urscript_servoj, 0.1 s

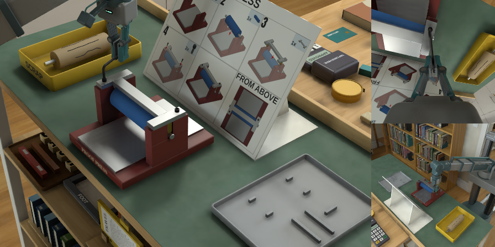R joints 11 109 105 105 1 -109 -29, 673 -115 163, 0 1 -100, -32 95 1, 4. Torso joints 541. Base. Camera 69 -1090 832, 50 62 -60, 78 -62 0
servoj([0.1882, 1.9028, 0.105, 0.105, 0.0139, -1.9022, -0.5053])
rq_move(243)
set_torso([0.541])
set_base([0.000, 0.000, 0.0000])

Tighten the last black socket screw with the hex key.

servoj([0.2102, 1.8983, 0.108, 0.108, 0.0057, -1.8997, -0.2856])
rq_move(255)
set_base([0.000, 0.000, -0.0003])
